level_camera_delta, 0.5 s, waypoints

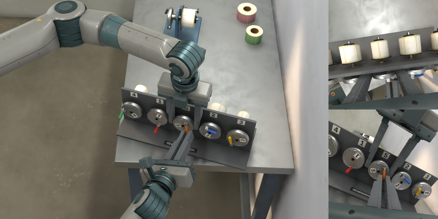R 61 1094 797, 37 17 92, 90 -33 -30, 8. L 56 1081 841, 3 100 8, 95 0 -32, 59. Camera 2028, 0 78 63, 100 0 0

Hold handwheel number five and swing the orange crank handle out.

R488475489501500500493 L501500500500500499490
